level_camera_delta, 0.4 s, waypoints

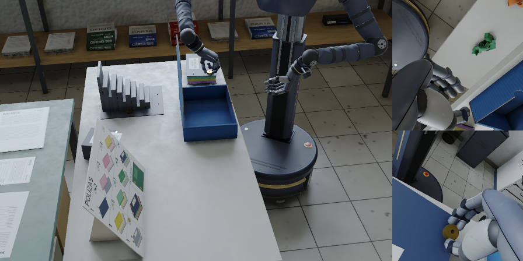R 49 1176 1957, 0 100 0, 100 0 1, 21, tips 15 25 124, 24 62 126, 6 61 126, -10 40 66, -22 39 60. L 301 1130 1736, -97 21 9, -21 -98 2, 24, tips 15 -28 124, 21 -66 125, 4 -66 125, -12 -67 122, -28 -69 109. Base. Camera 2046, -1 62 78, 100 2 0

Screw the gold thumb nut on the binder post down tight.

R499500500500568501482t501516496i498494497m500491496r500500495l501501495 L500499500500501500501t500500500i500500500m500500500r500500500l500500500 B500500500
